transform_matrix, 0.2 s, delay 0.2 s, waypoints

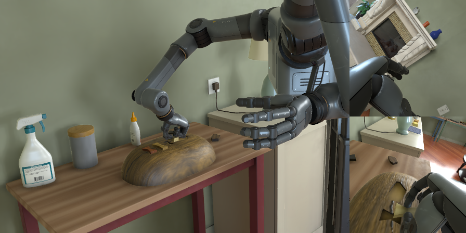R 472 -201 113, 23 -25 -94, -84 -53 -6, 1, tips 16 32 108, 25 55 110, 6 45 66, -13 41 59. L 236 511 421, 100 5 3, 5 -100 7, 96, tips 17 13 122, 29 -106 123, 6 -107 125, -18 -107 121. Base. Camera 272 1251 649, 12 -95 -29, -99 -11 -7
right matrix: 0.485 -0.844 0.230 0.472 -0.808 -0.533 -0.252 -0.201 0.336 -0.064 -0.940 0.113; gripper: 0.001; thumb: 0.016 0.032 0.108; index: 0.025 0.055 0.110; middle: 0.006 0.045 0.066; ring: -0.013 0.041 0.059
left matrix: -0.033 0.051 0.998 0.236 0.069 -0.996 0.053 0.511 0.997 0.070 0.029 0.421; gripper: 0.096; thumb: 0.017 0.013 0.122; index: 0.029 -0.106 0.123; middle: 0.006 -0.107 0.125; ring: -0.018 -0.107 0.121
base: 0.000 0.000 0.000

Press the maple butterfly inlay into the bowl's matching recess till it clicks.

right matrix: 0.485 -0.844 0.230 0.477 -0.807 -0.533 -0.252 -0.204 0.335 -0.063 -0.940 0.112; gripper: 0.000; thumb: 0.017 0.036 0.107; index: 0.025 0.051 0.107; middle: 0.006 0.045 0.065; ring: -0.014 0.042 0.059
left matrix: -0.033 0.051 0.998 0.236 0.068 -0.996 0.053 0.511 0.997 0.070 0.030 0.421
